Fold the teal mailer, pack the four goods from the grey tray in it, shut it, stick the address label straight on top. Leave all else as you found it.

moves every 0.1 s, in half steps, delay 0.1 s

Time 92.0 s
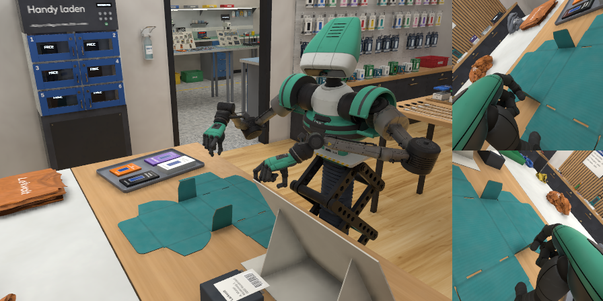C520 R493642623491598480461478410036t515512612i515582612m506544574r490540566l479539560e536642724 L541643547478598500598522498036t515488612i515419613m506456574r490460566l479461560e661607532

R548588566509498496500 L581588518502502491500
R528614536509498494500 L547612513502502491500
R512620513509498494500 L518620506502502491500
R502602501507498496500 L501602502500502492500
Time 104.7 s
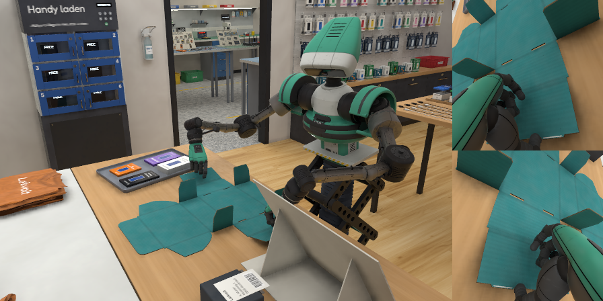C520 R473666634497599513527513404038t515510613i515582613m506543574r490540566l479539560e524636705 L544667523510599491575487435039t515491613i515418613m506456575r491460566l479461560e635616533

R515460479460500488500t502507497 L488460524527500532500t503492497
R517462477455500487500t503507497 L484462527530500538500t503492497
R521470470457500486500 L482468534530500536500t503492497
R524476465462500487500t503506498 L477474539528500530500t503492497
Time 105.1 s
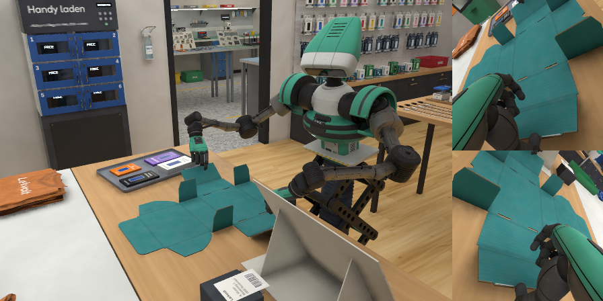C520 R475658631502599490527490404036t515511611i515582613m506543574r490540566l479539560e526638707 L542659526492600506575510435037t515490612i515418613m506456575r491460566l479461560e639618533

R527484460468500488500 L474484542524500523500e512514505
R526490458475502490500 L470490543519500518500t502497501
R529494451t502500502 L469494547511500512500t501499502
R529492451493500498500t502499504 L469494547t500501502
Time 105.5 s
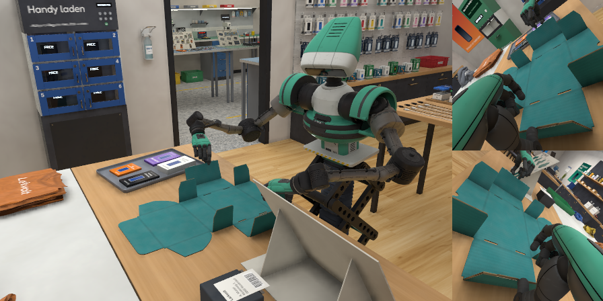C520 R481652622509594468524466409030t516518608i515582613m506543574r490540566l479539560e530643705 L536652535475594521572533439029t517481608i515418613m506456575r491460566l479461560e641620534

R520478466t501497504 L478480533t500504503
R509460485500500500500t500496503 L489458515499500498500t500504503
R505442495518500504500t500496502 L496440507488500487500t500505503
R503438495531500508500t498497500 L497436505479500475500t499503501
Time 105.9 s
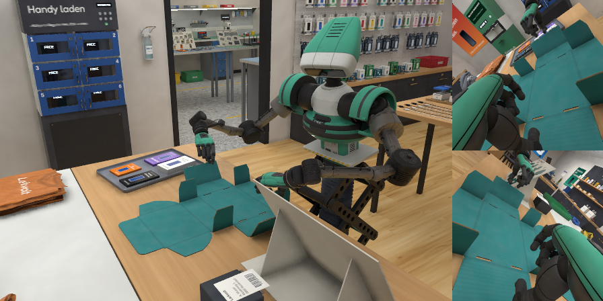C520 R484648617510594467525466409033t517515612i515582613m506543574r490540566l479539560e529642703 L533648540475594522572534439032t517485611i515418613m506456575r491460566l479461560e640620534

R501456496527500507500 L497456503482500480500
L500484500491498490500t499501500
R500500500 Lt499501500
R501498502500500500500
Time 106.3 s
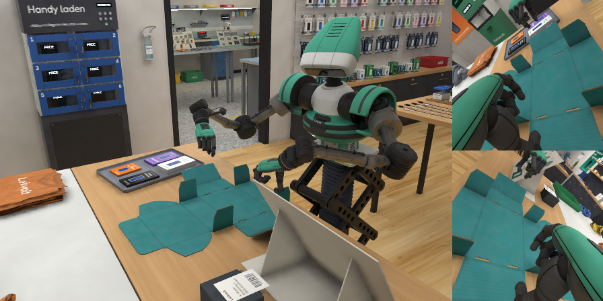C520 R484640617506598482526482405036t515512612i515582613m506543574r490540566l479539560e523635699 L533640540487598512575518436036t516488612i515418613m506456575r491460566l479461560e635614532

L500498500
Li500499501
Lt501504505i500494507m499499511r500501505l500501501
Lt503512510i502485511m498491531r499499525l501503513
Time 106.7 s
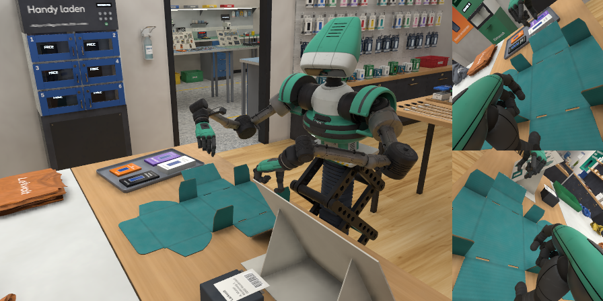C520 R484639617506598482526482405036t515512612i515582613m506543574r490540566l479539560e523635700 L533640540487598512575518437036t515488612i515418613m506456575r491460566l479461560e635614532

Lt500519510i504481509m498463546r496473550l499491538
Lt498518505i506485503m498441536r495439548l493458546
Lt499511501i504493500m500449516r498441527l491438527
Lm500476501r501461504l495450505
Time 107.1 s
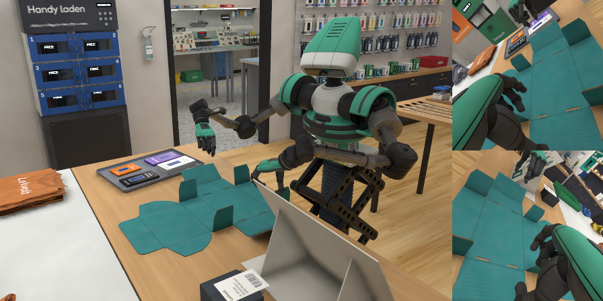C520 R484639617506598482526482405036t515512612i515582613m506543574r490540566l479539560e523635700 L533640540487598512575518437083t516507623i519396624m504421623r487434618l477450600e635614532

Lt500502500m500491499r502484498l499474493
Lm500497500l501490496
Rt500499501i500501501 Ll500495498
Rt501496506i501506507m500501510r500500503
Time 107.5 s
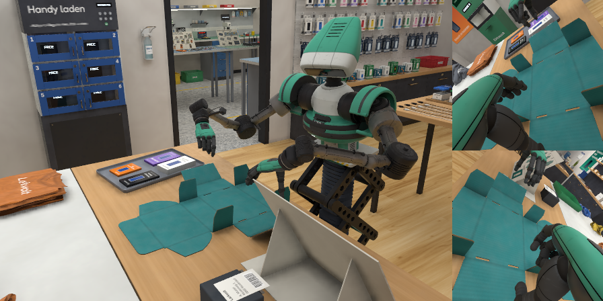C520 R484639617506598482526482405036t515512612i515582613m506543574r490540566l479539560e523635700 L533640540487598512575518436096t515512623i521394624m504394625r488393622l472397603e635614532

Rt502488510i503514511m499508529r499500520l502496510 Ll500499500
Rt501482510i504519509m498536546r496524549l499507535
Rt498482505i505513504m498558538r497552551l495539547
Rt500489501m499551518r498564530l491566529
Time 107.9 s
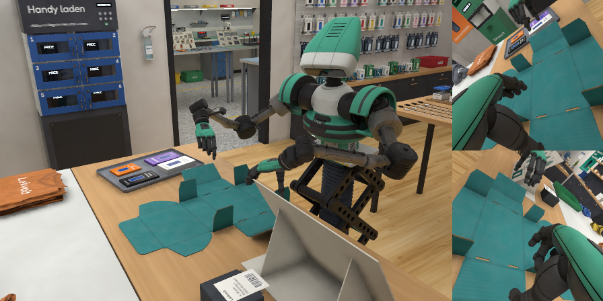C520 R484639617506598482526482405061t517500622i517598624m505554607r489541593l481536575e523635700 L533640540487598512575518437096t515512623i521394624m504394625r488393622l472396602e635614532

Rt499496500i502503500m500527503r501538506l494552507
Rt500498500m500510500r501518497l498528493
Rm500504500r500508498l500509495
R504500491t500508501i500491501m500495499r500499499l501496502 L505498505498502501500t500496501i500509501m500505500r500504500l500503502
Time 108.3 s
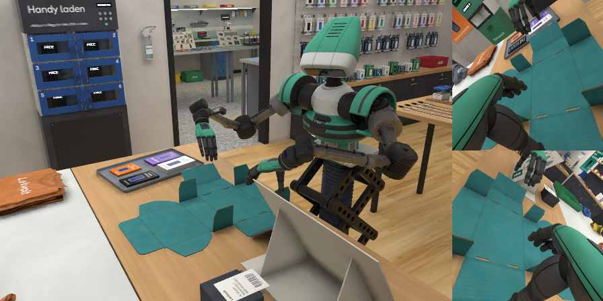C520 R484639617506598482526481405096t515488623i521606624m504605626r488603622l471601604e523635700 L533640540487598512575518437096t515512623i521394624m504394625r488393622l472396602e635614532

R513498472502502501500t500513501i500485501m500489499r500490500l501490505 L517498518495504503500t500490501i500515501m500511500r500510500l500507504
R524494448504504501500t500512501i500486501m500489500r500488500l500489504 L531496531491506504500t500488501i500515501m500513500r500512500l501508504
R530490432504504501500t500512500i500489500m500488500r500488500l500490503 L544494540487508507500t500487500i500513500m500513500r500511500l501509504
R534490423504504501500t500512500i500489500m500488500r500488500l500492501 L549494545487508507500t500488500i500513500m500512500r499511500l500509503e559484495
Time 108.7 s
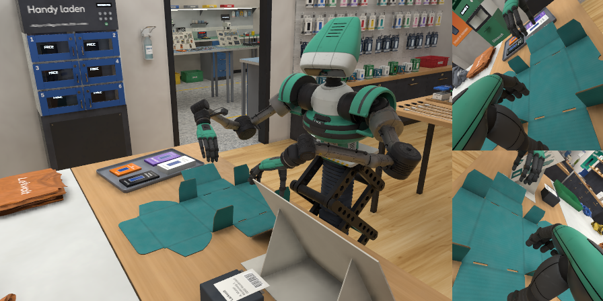C520 R487639610505599484524484404076t515501625i521590626m504594625r488594622l472590609e522635694 L537639544485599508573516434078t515501624i521410625m504406625r488405622l472403606e642614532

R535492421507504502500t500510500i500496500m500488500r500489500l500494500 L549494547486508508500t500487500i500512500m500512500r499512500l500508503
R537494420507506502500t500504500i500495500m500495500r500495500 L549494547485510506500t500487500i500511500m500512500r500512500l500510501
R535496421505506503500t499500500i500499500m499500500r500497500 L550496549485510506500t500489500i500505500m500512500r500512500l500513500
R535502421504506501500t500509499i500494499m500499499 L548498549487510507500t500492500i500504500m500505500r500505500l500511500
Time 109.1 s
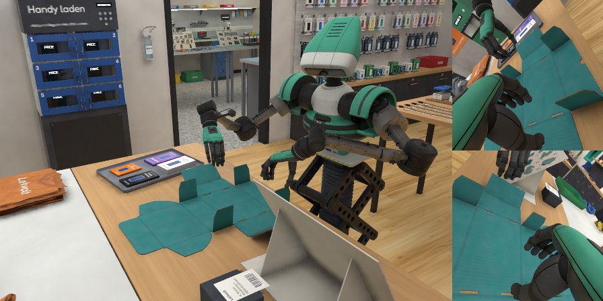C520 R494638594504599489521488403056t515512625i521582626m504582625r488582622l472583609e522632683 L546638553479598498568513428046t515485624i521425625m504422625r487420622l473416610e654610531

R535510421504504501500t500502500i500499500m500497500 L546500550487510507500t500498500m500504500r500505500l500504500
R534522425504504501500t501508499i500495500m500496500 L544506550486510508500t500498500r500504500l500503500
R528540435505506503500t500497500i500501500m500499500 L538516552485508506500t500497500i500502500r500503500
R522558451505506503500 L525530549487508505500t499500500i501500500l500501500
